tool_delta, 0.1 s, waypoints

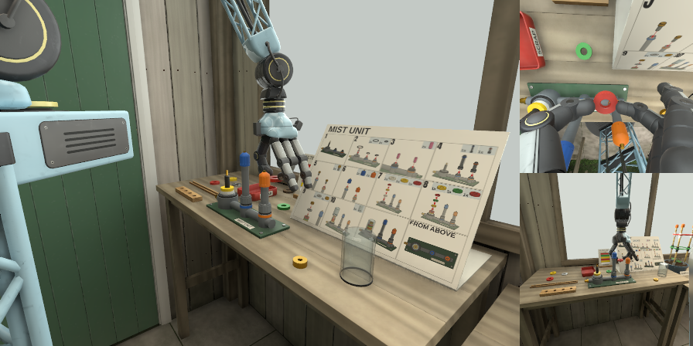R 40 185 746, 1 100 -2, 58 -3 -81, 32, tips 0 -30 159, 30 95 177, 0 25 161, -30 108 170. Camera 312, 0 23 97, 100 1 0

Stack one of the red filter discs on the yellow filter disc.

R495443473500501432485t500506498i500500500m500491496r500501499
